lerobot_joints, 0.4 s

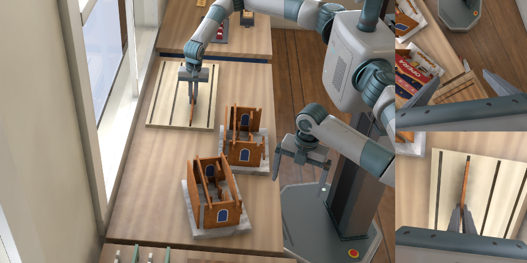R joints 88 45 -108 98 -94 71 -23, 613 -283 46, 0 0 -100, 97 -23 0, 7. L joints 102 84 -88 130 -80 100 -79, 399 446 257, 0 0 -100, -81 58 0, 128. Torso joints 721. Base. Camera 878 1407 1343, -13 -75 -65, -99 15 3
{"right_j1.pos": 88.4, "right_j2.pos": 44.9, "right_j3.pos": -108.0, "right_j4.pos": 97.7, "right_j5.pos": -93.7, "right_j6.pos": 71.2, "right_j7.pos": -23.4, "right_grip.pos": 5, "left_j1.pos": 102.2, "left_j2.pos": 84.2, "left_j3.pos": -87.9, "left_j4.pos": 129.8, "left_j5.pos": -80.2, "left_j6.pos": 99.8, "left_j7.pos": -79.2, "left_grip.pos": 100, "t1.pos": 721.0, "forward.pos": 0.0, "left.pos": 0.0, "turn_left.pos": 0.0}

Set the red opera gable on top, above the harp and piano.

{"right_j1.pos": 94.6, "right_j2.pos": 45.9, "right_j3.pos": -106.1, "right_j4.pos": 102.2, "right_j5.pos": -89.5, "right_j6.pos": 76.7, "right_j7.pos": -21.1, "right_grip.pos": 0, "left_j1.pos": 100.8, "left_j2.pos": 84.4, "left_j3.pos": -87.5, "left_j4.pos": 130.1, "left_j5.pos": -80.9, "left_j6.pos": 99.2, "left_j7.pos": -79.3, "left_grip.pos": 100, "t1.pos": 726.8, "forward.pos": 0.0, "left.pos": 0.1, "turn_left.pos": 0.0}
